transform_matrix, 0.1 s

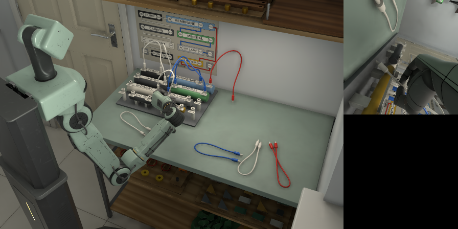R 656 92 99, 89 33 -31, -32 94 10, 0, tips 22 41 129, 25 66 131, 8 52 89, -13 48 80. Base. Camera -414 -946 1249, 55 52 -65, 66 -75 -4
matrix: -0.321 -0.316 0.893 0.656 -0.009 0.944 0.330 0.092 -0.947 0.097 -0.306 0.099; gripper: 0.000; thumb: 0.022 0.041 0.129; index: 0.025 0.066 0.131; middle: 0.008 0.052 0.089; ring: -0.013 0.048 0.080
base: 0.000 0.000 0.000

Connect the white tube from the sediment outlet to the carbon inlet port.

matrix: -0.321 -0.316 0.893 0.647 -0.010 0.944 0.330 0.090 -0.947 0.097 -0.306 0.099; gripper: 0.001; thumb: 0.022 0.045 0.129; index: 0.025 0.061 0.131
